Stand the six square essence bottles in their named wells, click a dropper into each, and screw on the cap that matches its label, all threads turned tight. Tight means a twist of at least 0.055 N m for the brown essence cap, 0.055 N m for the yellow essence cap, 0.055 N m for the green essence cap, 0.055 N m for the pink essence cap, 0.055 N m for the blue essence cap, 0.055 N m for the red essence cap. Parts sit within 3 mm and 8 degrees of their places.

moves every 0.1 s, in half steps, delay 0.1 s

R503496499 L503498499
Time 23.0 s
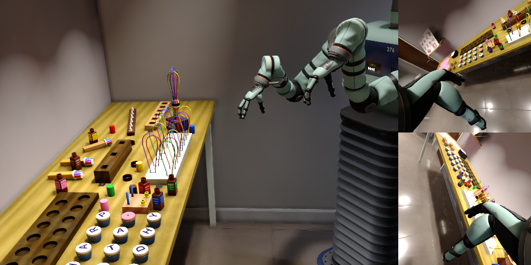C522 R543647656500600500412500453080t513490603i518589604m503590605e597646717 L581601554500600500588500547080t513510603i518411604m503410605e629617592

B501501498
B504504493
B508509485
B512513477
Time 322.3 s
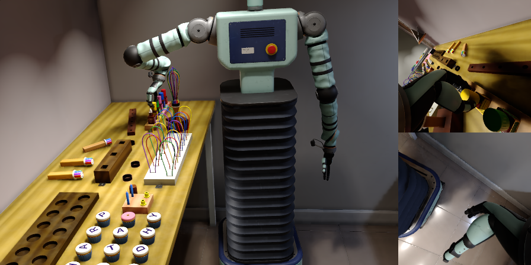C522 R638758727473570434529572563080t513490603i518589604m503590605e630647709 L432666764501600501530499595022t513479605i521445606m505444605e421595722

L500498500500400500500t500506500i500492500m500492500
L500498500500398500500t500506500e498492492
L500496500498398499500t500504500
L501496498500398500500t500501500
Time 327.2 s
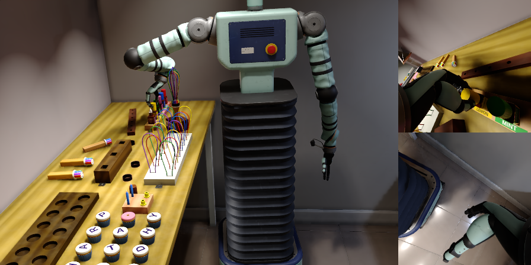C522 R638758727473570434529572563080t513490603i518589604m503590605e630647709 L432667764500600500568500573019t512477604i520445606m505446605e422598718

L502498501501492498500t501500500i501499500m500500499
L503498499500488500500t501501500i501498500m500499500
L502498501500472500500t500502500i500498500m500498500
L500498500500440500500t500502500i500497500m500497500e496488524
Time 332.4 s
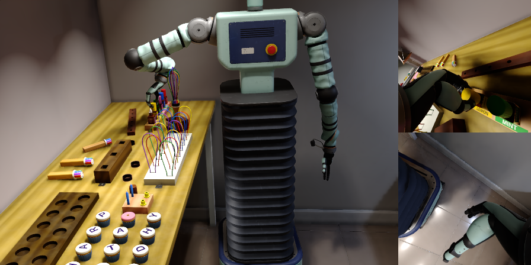C522 R638758727473570434529571563080t513490603i518589604m503590605e630647708 L432667763500600500568500573018t512477604i520446605m505447605e423599718

hold
Lt501493499i499505499m500502500
L500498500500498500500t500497500i500502500m500501500
L500498500500496500500t500500499i500499500m500499500
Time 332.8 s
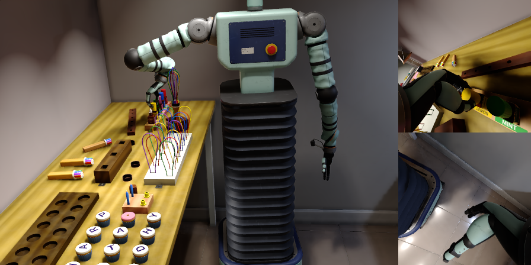C522 R638758727473570434529572563080t513490603i518589604m503590605e630647708 L432667764500600500568500573019t512478604i520446606m506446605e423599718

L502500501500488500500t500501500i500498500
L502500501500478500500t500501500i500498500m500498500
L502498501500452500500t500502500i500497500m500497500
L502498501500420500500t501505500i500494500m500494500
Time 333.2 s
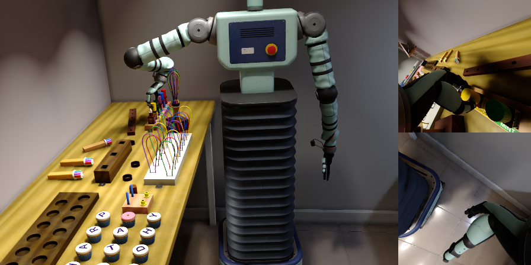C522 R638758727473570434529572563080t513490603i518589604m503590605e630647708 L432667764500600500551500586024t512480604i520443606m506444605e422597721

L500496500500406500500t501506500i500493500m500493500e495482518
L499496502500404500500t500504500
L502496501501404498500i500498499
L501496498500404500500
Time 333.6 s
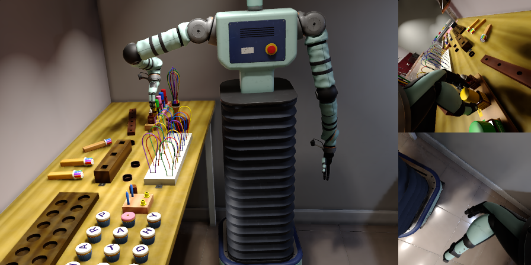C522 R638758727473570433529572563080t513490603i518589604m503590605e630647709 L432667764500600500489500599035t513485604i520437606m506438605e421594723

L501496498500404500500e498492474
L501496498500406500500
L501498498500406500500
L500498500500406500500
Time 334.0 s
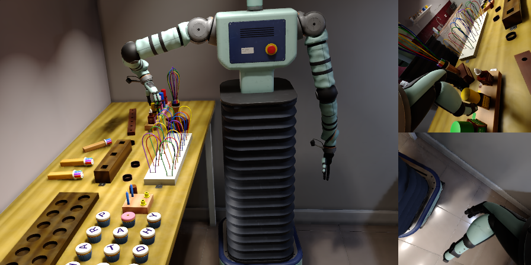C522 R638758727473570434529572563080t513490603i518589604m503590605e630647709 L432667764500600500419500558035t512485604i520437605m506437605e420591716

L500496500500404500500
L503496499502404501500e510500430
L503498499502406501500
L503498499501406498500
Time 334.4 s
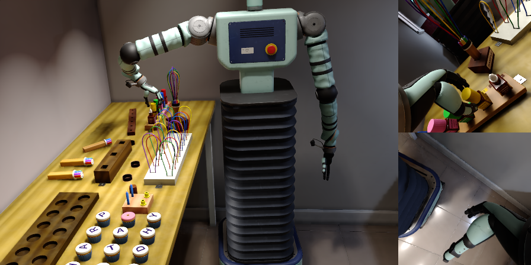C522 R638758727473570434530571563080t513490603i518589604m503590605e630647709 L432667764499600500401499487035t512485604i520437605m506437605e422590702

L503496499501404498500
L503496499502404501500
L503498499501404503500e521476439
L502498501502410501500
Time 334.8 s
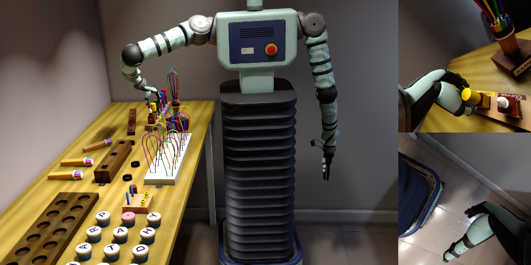C522 R638758727473570434529571563080t513490603i518589604m503590605e630647709 L431667763499600499436499423035t512485604i520437605m506437605e427587686

L503496502503444499500
L506498502503480499500
hold
L503498502
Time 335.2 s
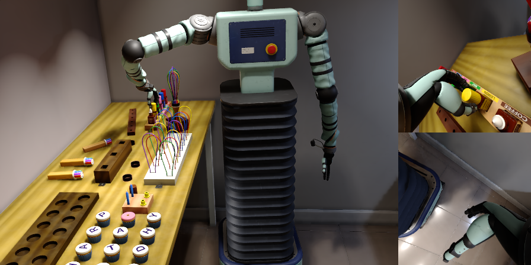C522 R638758727473570434529571563080t513490603i518589604m503590605e630647709 L431667763500600501458500409035t512485604i520437605m506437605e428583683

Lt500497500i500501500m500502500
Lt500495500i500507500m500505500
L502498501497502501500t500495500i500510500
L502498501497506501500t500495500i500504500m500505500
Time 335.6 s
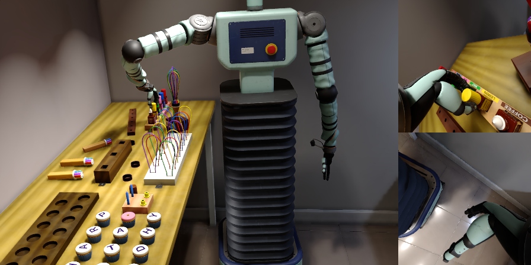C522 R638758727473570434529571563080t513490603i518589604m503590605e630647709 L432667763500600500457500410027t512481604i521442605m506441605e428583684

L502498501500512500500t500496500i499504500m500505500
L502498501500524500500t500496500
L502496501500540500500t501500500i500499500m499500500
L502498501500566500500t501495499i500501500m500501499
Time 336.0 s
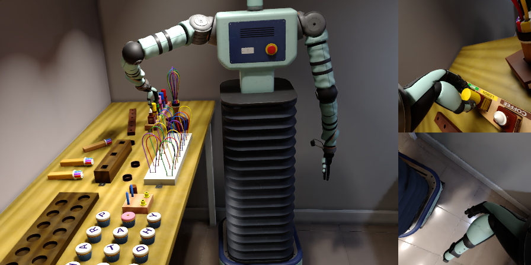C522 R638758727473570434529571563080t513490603i518589604m503590605e630647709 L432667763500600500445500417021t512479605i520445605m506445605e428585684

L501498503500590500500t501490497i499504499m500504498e479518558
L502498504500602500500t500487497i499506499m500506498
L502498504500604500500t500489497i499506498
L501498503499604502500t500488497i499508498m500506498
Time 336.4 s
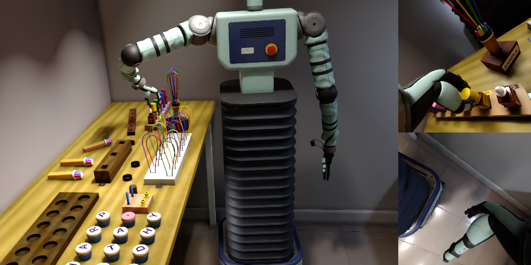C522 R638758727473570434529571563080t513490603i518589604m503590605e630647709 L432667763500600501404500471019t513476604i520444605m505445605e424590695

L502498501499606502500
L502496501499606502500i499507498
L502496501499604502500
L502498501499604502500
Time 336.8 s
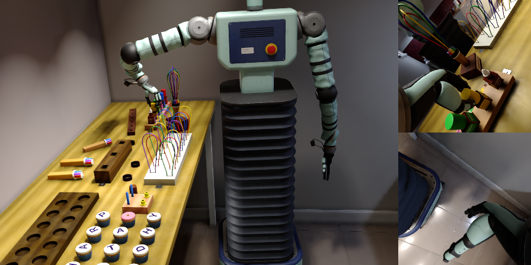C522 R638758727473570434529572563080t513490603i518589604m503590605e630647709 L432667764501600501413500549018t513477604i520445605m506446605e421591712

L502498501499606502500
L503496499499606502500
L501496498501600503500
L500498500501564503500
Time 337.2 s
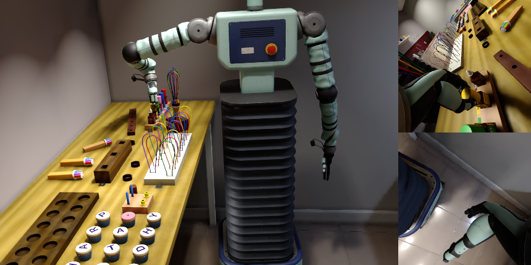C522 R638758727473570434529572563080t513490603i518589604m503590605e630647709 L432667764501600500475500597018t517476604i519444605m505447604e421593722

Lt493488496m500502499
L499498502500504500500
Lt490489496i500509498
Lt494492498i500507499m500502500
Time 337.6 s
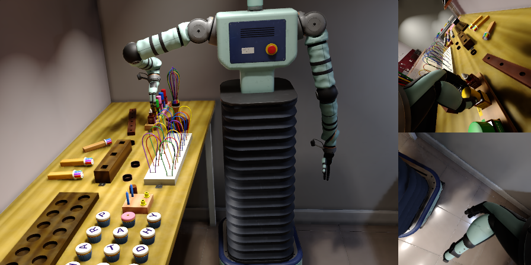C522 R638758727473570434529572563080t513490603i518589604m503590605e630647709 L432667764501600500493500600017t519476604i520443605m505448604e421593724

Lt497497499i500503499m500501500
L500496500t500501500i499500500m501500500
Lt500502500i499499500m500499500
L500498500t499502500i500498500m500497500
Lt499502500i500498500m500496500
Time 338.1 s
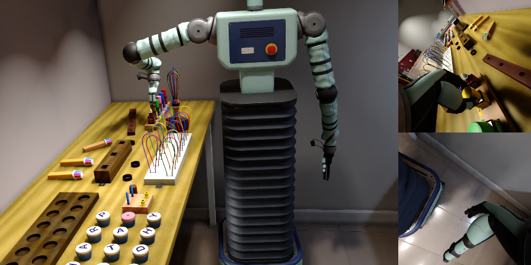C522 R638758727473570434529572563080t513490603i518589604m503590605e630647709 L432667764501600500493500600021t520478604i519441606m505447604e421593724

Lt499505500i500495499m500493500
Lt496510501i500490500m500488501
Lt495513501i501488500m500485501
Lt495511500i501492500
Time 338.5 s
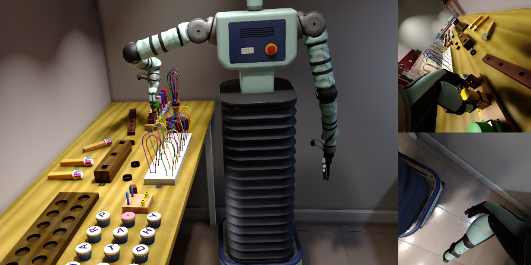C522 R638758727473570434529572563080t513490603i518589604m503590605e630647709 L432667764501600500493500600036t518485605i519434605m505437605e421593724

hold
Lt498503500
hold
Lt499500500
hold
L503492499
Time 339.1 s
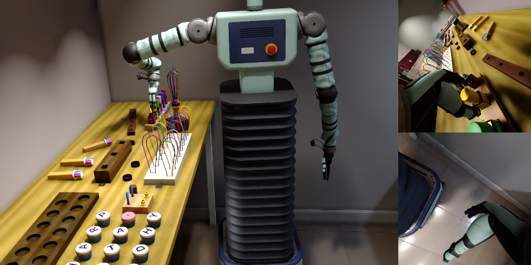C522 R638758727473570434529572563080t513490603i518589604m503590605e630647709 L432667764501600500493500600052t513493605i520428605m505429605e421593724

L503488499
L502482501
L502474501
L501470498
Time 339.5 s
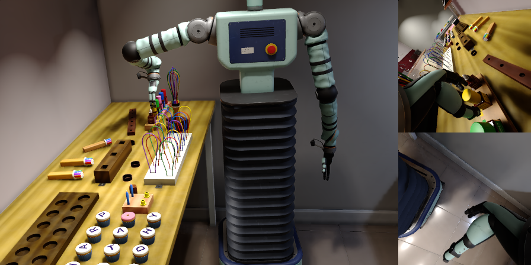C522 R638758727473570434529572563080t513490603i518589604m503590605e630647709 L432665764501600501493500600052t513493605i520428605m505429605e420590724

L501468498e495476497
L502456501e494466498
L502448501e493454503
L503462499e496466502
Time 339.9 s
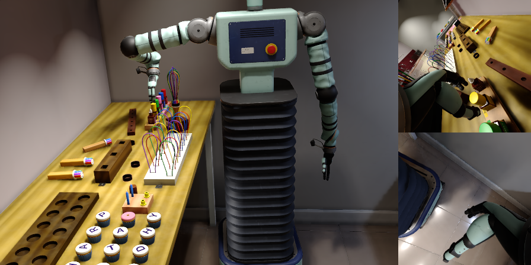C522 R638758727473570434529572563080t513490603i518589604m503590605e630647709 L432656764500600501493499600052t513493605i520428605m505429605e419582724

Le499488502
hold
hold
hold
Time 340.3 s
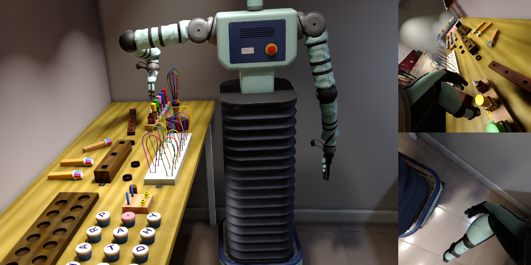C522 R638758727473570434529572563080t513490603i518589604m503590605e630647709 L432654764501600500493500600052t513493605i520428605m505429605e419580724

B494501504
B482502512
B469504521
B457505529
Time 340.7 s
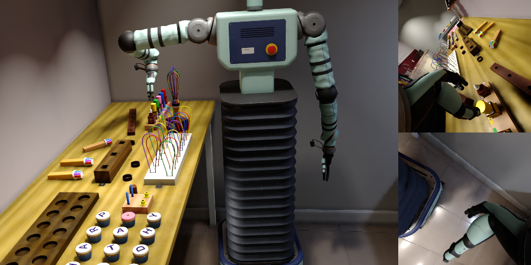C522 R637758725475569432528572563080t513490603i518589604m503590605e630647706 L430654758500600499491501600052t513493605i520428605m505429605e418580718

B448505535
B442506538
B440506540
B441506539
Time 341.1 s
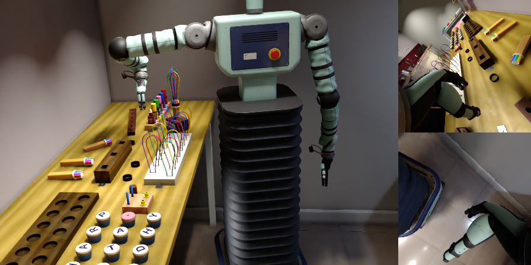C522 R632758707484570431520571567080t513490603i518589604m503590605e627647688 L423654712501600501478500598052t513493605i520428605m505429605e416580671

B446505536
B454504531
B465504524
B477503516
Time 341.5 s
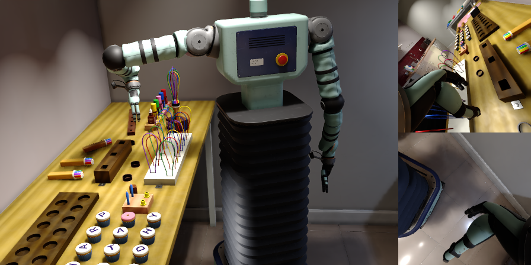C522 R630758693490570429513571569080t513490603i518589604m503590605e627647675 L422653678500600501469499595052t513493605i520428605m505429605e418580638

B489501507
B493503505
L501498510 B485507511
B472511520
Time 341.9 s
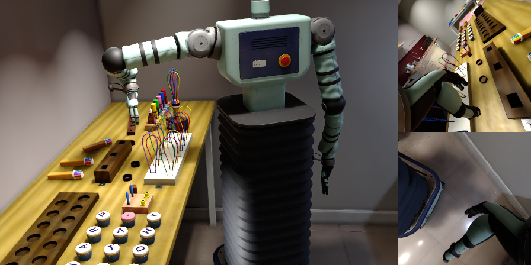C522 R629759692492569428511572568080t513490603i518589604m503590605e627647671 L421653672500600500466500594052t513493605i520428605m505429605e419580628

B460515528
B451519533
B446521537
B444521539
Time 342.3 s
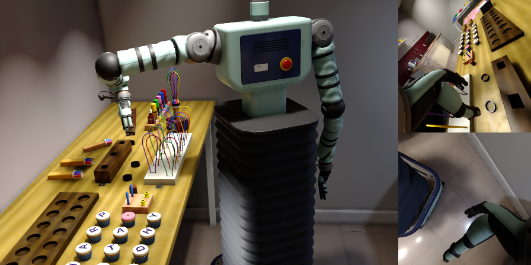C522 R623758675500570429504571570080t513490603i518589604m503590605e623647656 L418653634500600501457499590052t513493605i520428605m505429605e420580592

B445520539
B448519536
B455517531
B465514525
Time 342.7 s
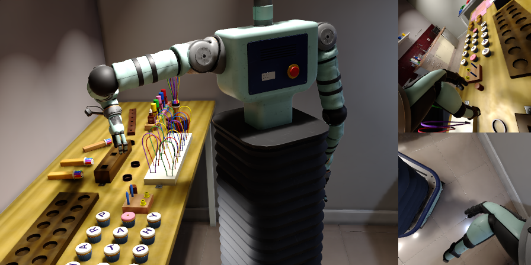C522 R618758659507570429496571570080t513490603i518589604m503590605e620647640 L419653595500600501447499585052t513493605i520428605m505429605e426580554

B476509517
B488505508
hold
hold
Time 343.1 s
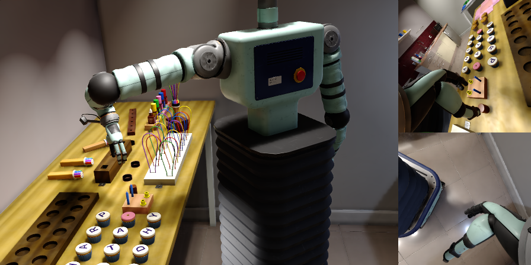C522 R617758654510570429494571570080t513490603i518589604m503590605e619647635 L420653584500600501445499583052t513493605i520428605m505429605e428580544

hold
hold
hold
hold
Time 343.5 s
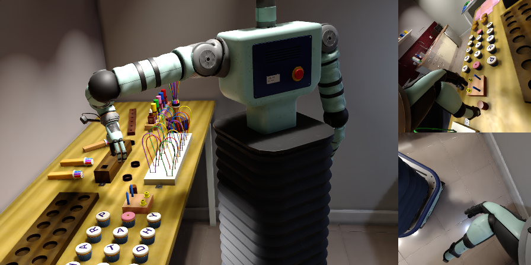C522 R617758655510570429494572570080t513490603i518589604m503590605e620647635 L420654585500600501445500583052t513493605i520428605m505429605e428580543

hold
hold
hold
L512506503505486503500
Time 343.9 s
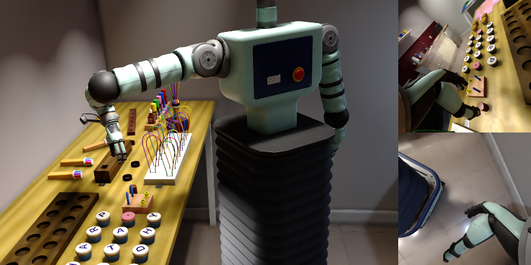C522 R617758655510570429494572570080t513490603i518589604m503590605e620647635 L420654585500600501445500583052t513493605i520428605m505429605e428580543

L526520500507472507500
L537538498509460508500
L543554500509450508500
L535568502508446510500
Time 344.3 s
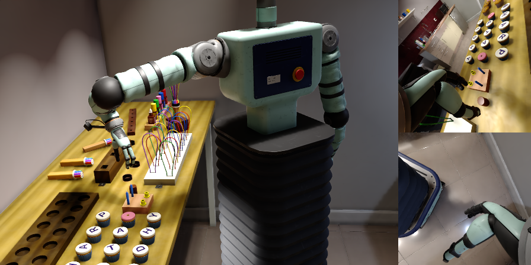C522 R617758655510570429494572570080t513490603i518589604m503590605e620647635 L426661585494600506426492567052t513493605i520428605m505429605e431584539

L524574504507450512500
L512560503507460512500e536558478
L506540502505472511500e531542482
L504520501503486507500
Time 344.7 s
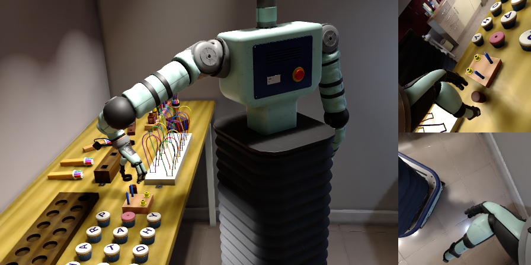C522 R617758655510570429494572570080t513490603i518589604m503590605e620647635 L430676585483598507408482536052t513493605i520428605m505429605e440599533

hold
hold
L502496501499500502500
hold
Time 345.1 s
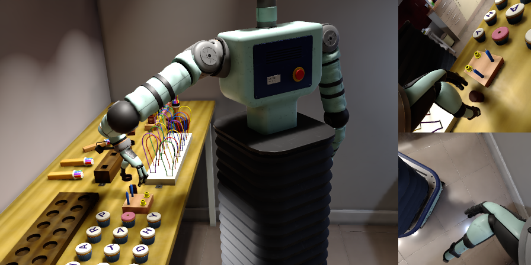C522 R617758655510570429494572570080t513490603i518589604m503590605e619647635 L430677585481598507408480534052t513493605i520428605m505429605e440599533

L502498501500500500500
L502500501t500497500i500503500m501503500
L500510500t500492500i500509500m501508500
L501524498t500488500i500512500m500512500
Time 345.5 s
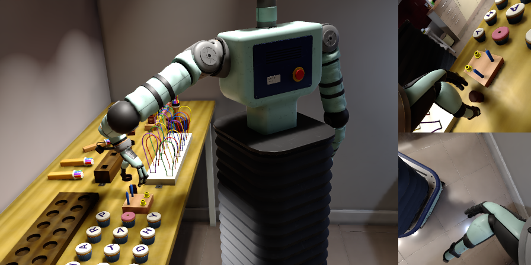C522 R617758655510570429494572570080t513490603i518589604m503590605e619647635 L430678585481598507408480534046t513490605i520432605m506432605e441600533

L501528498t500489500i500512500m500512500
L502524501t500489500
L502514501t500497500i500505500m500505500
L502506501t500496500i500504500m500503500
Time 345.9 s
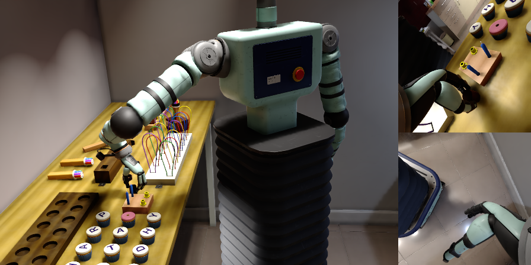C522 R617758655510570429494572570080t513490603i518589604m503590605e619647635 L430684585482598507408480534023t513479605i520443605m506444605e442605534

Lt500498499i500501500m500501500
Lt500491498i499502499m500502499
L500496500t501486496i499504498m500504498
L499492502i499505498m500505498
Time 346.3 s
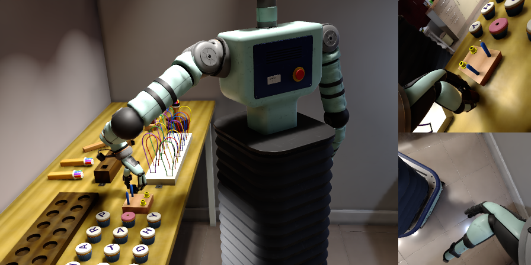C522 R617758655510570429494572570080t513490603i518589604m503590605e619647635 L430684585481598507408480534021t513478604i520445605m505445605e442605534

L501480503t501487497i499507499m500507498
L502468501500498500500t501488497
L500462500499482497500m499507498
L501462503499464494500
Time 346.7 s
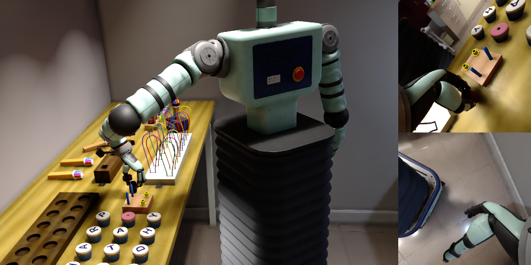C522 R617758655510570429494572570080t513490603i518589604m503590605e619647635 L430679585482598506406481529019t513477604i520445606m506445605e441600532

L501458503499446494500e503472481
L499452504499432494500e510470473
L498450503500428493500
L498450503502426494500
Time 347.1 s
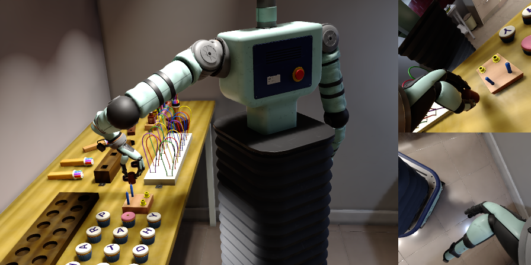C522 R617758655510570429494572570080t513490603i518589604m503590605e619647635 L429669585486599497403485482019t513477604i520445606m505445605e443593527

L498450503503426495500
L498450503503426495500
L497450505503426495500
L494450506503426495500
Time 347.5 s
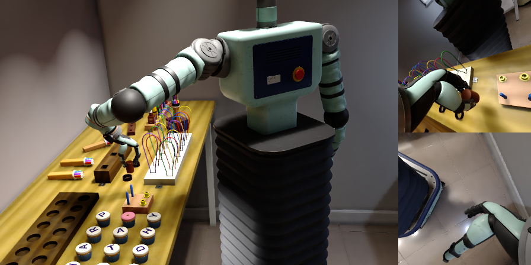C522 R617758655510570429494571570080t513490603i518589604m503590605e619647635 L429658586493599493428490431019t513477604i520445606m505445605e449586519

L492452509505428496500e548498464
L491454511507428497500e560530468
L487454513506426499500e564546473
L483458515506426499500e554544483
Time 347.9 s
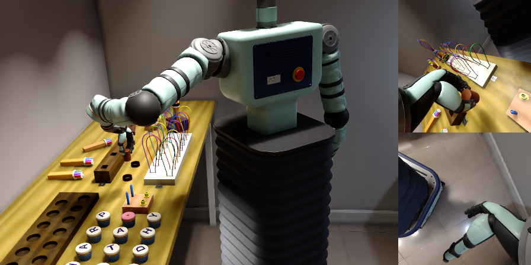C522 R617758655510570429494571570080t513490603i518589604m503590605e620647635 L427649587498600494469494405019t513477604i520445606m505445605e458587513

L480470520506428499500e535528490
L477482523504432501500e521516494
L482494519506446502500e516514498
L488500514506462502500
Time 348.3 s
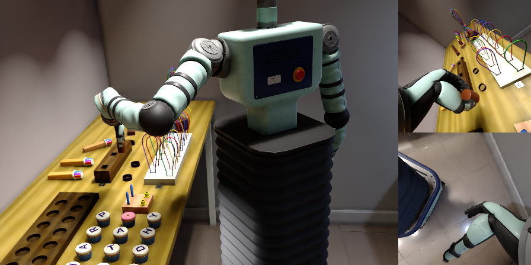C522 R617758655510570429494571570080t513490603i518589604m503590605e619647635 L422644592501600499525498403019t513477604i520445606m505445605e467594510

L494502508503480502500
L499500504502494501500
hold
hold
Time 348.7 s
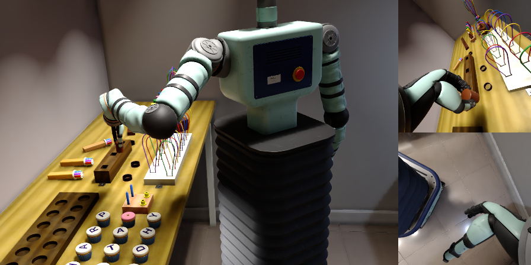C522 R617758655510570429494571570080t513490603i518589604m503590605e619647635 L421645593500600500534500406019t513477604i520445606m505445605e468596510

hold
B505499496
B515496488
B525492479
Lt500488497i499507498 B535489471
